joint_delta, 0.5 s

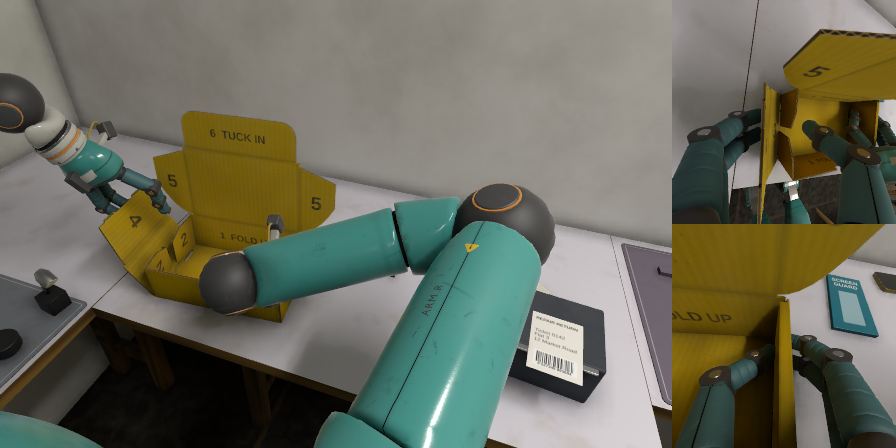R joints 125 55 -97 130 -141 94 16, 552 -105 30, 79 -13 -60, -3 -98 17, 3, tips 0 -15 143, 12 7 147, -12 4 143. L joints 136 84 -94 114 -76 55 -31, 551 148 109, 32 -38 -87, -4 -92 39, 40, tips 0 29 145, 12 -29 147, -12 -29 146. Torso joints 320. Base. Camera 45 -250 537, 77 13 -62, 18 -98 2

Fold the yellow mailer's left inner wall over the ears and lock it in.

R487485478496456514514497t500520490i500479489m500488494 L518446494552371430690498t500500500i500501500m500502501 T501
